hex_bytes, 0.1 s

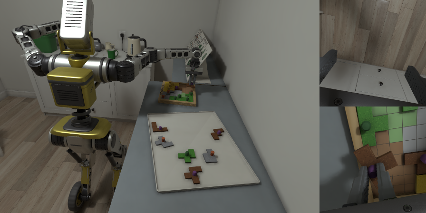R 248 560 1190, 0 100 -1, -100 0 5, 14. L -593 450 1362, 0 100 0, -100 0 9, 110. Base. Camera 644, 2 54 84, 100 -4 0

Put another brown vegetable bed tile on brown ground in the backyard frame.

7028198027E87F9939FEC800800800800800800000800800800
